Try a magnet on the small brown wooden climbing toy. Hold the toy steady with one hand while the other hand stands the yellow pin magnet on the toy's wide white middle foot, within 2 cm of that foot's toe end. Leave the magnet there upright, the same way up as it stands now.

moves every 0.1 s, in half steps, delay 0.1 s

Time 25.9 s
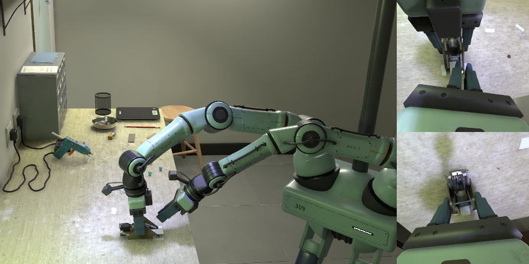C522 R465719589509599510485492599055e519635620 L479713594431572506509500600013e587637595

L497518494500494500500
hold
hold
hold
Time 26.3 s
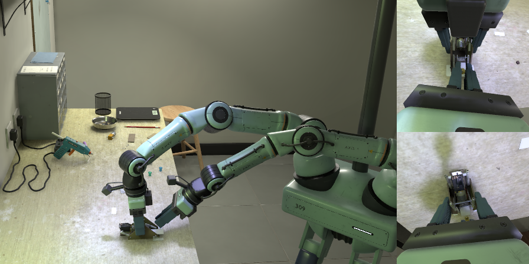C522 R465719589509599510485492599055e519635620 L478715591431572502502500600013e586641596

L501510499
L500516500
L501524499
L500522500
L500516500
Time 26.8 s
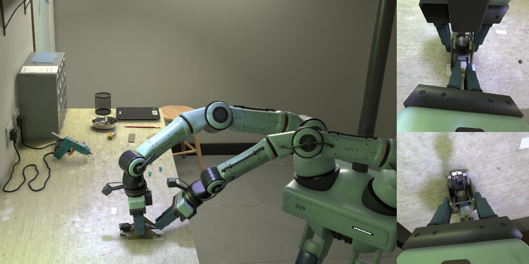C522 R465719589509599510485492599055e519635620 L478718591431572501502500600013e586642596

hold
hold
hold
L499500499500500500509
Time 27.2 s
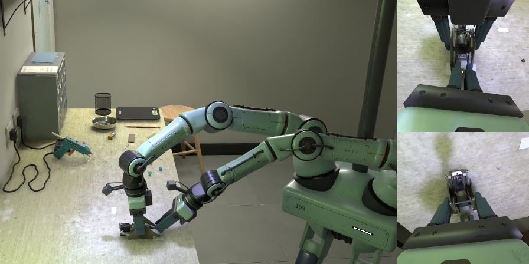C522 R465719589509599510485492599055e519635620 L478720591431572502502500600013e586644596

hold
hold
hold
L503498500
L506490500
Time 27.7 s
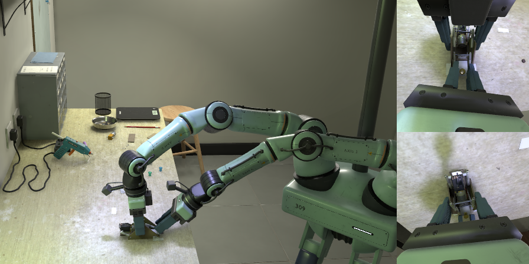C522 R465719589509599510485492599055e519635620 L478720591431572502502500600022e586644596

L511476500
L516460498
L521450493
L521450470
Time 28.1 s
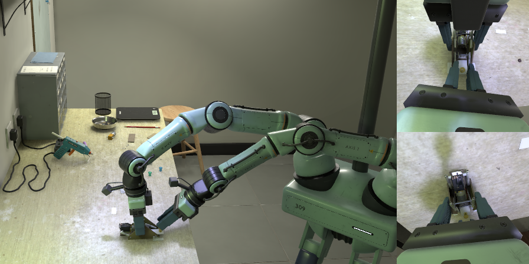C522 R465719589509599510485492599055e519635620 L480715591431572502502500600022e587639596

L517456441500500497500
R500492500 L512462405500498494500
R500482500500498500500 L509462388
R494474503500488500500 L509464383
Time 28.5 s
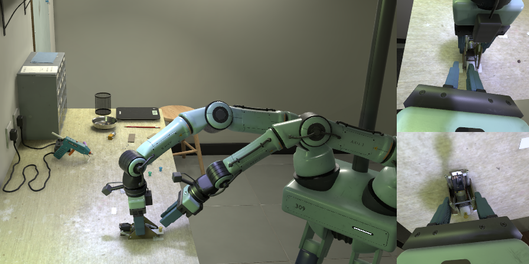C522 R465719589509599510485492599055e519635621 L483708580432573501501500600022e588629590

R489474506500474500500 L508466392500498497500
R482482510500462500500 L507476417
R479490513500458500500 L502484443500500497500
R477498514500456500500 L501492470
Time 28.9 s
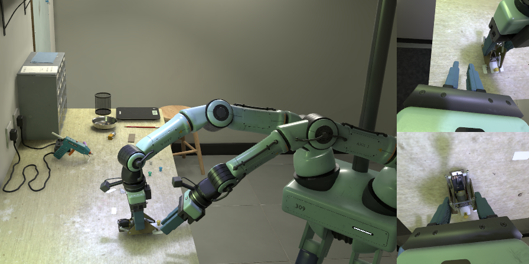C522 R463715590508599511470492595055e519634621 L484702563433574501501500600022e589627580

R477498511500454500500
R479500513500454500500
R479500513500454500500
R479500513500454500500
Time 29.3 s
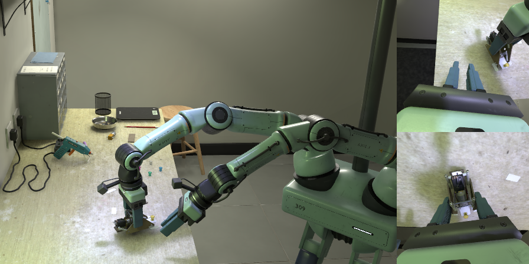C522 R459715592505599513445492583055e519636621 L484702560433575501501500600022e589627577

R477498511499454501500
R477498511500454500500
R477498511500454500500
R479500510500454500500
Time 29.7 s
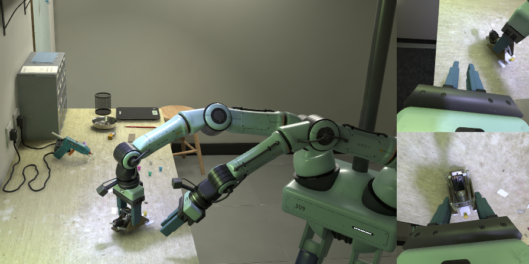C522 R455714594501599513425492565055e518637622 L484702560433575501501500600022e589627577

R477500511500454500500
R477500511499456501500
R477498511500456500500
R477498511500454500500
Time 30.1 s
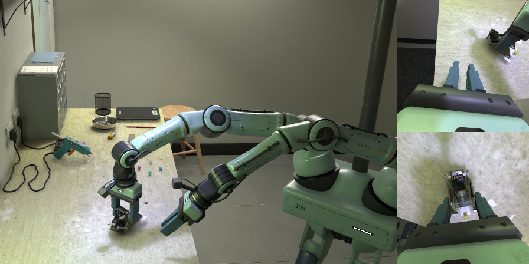C522 R451714596497599513410492542055e518640622 L484702560433575501501500600022e589627577

R479498510500454500500
R479500510500454500500
R479500510500454500500
R479500510500454500500
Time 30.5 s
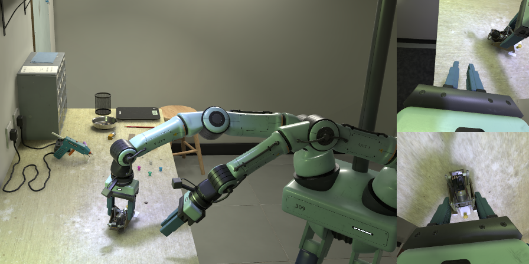C522 R448714598494599512402492516055e517641623 L484702560433575501501500600022e589627577

R477500511500454500500
R477498511499454501500
R477500511500456500500
R479502510500456500500
